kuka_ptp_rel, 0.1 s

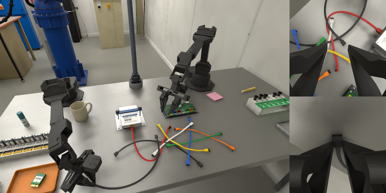R joints 14 61 33 19 71 -56, 671 -253 15, 18 37 -91, -91 42 -2, 13. L joints 43 20 83 1 43 173, 474 84 153, 40 -39 -83, -74 -67 -5, 32. Camera 998 -104 646, -79 13 -60, 17 99 -1

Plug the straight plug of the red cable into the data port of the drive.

R: PTP_REL {A1 0.00, A2 0.65, A3 -1.29, A4 -0.07, A5 0.71, A6 0.00}
R: GRIP(8.5)
L: GRIP(31.7)
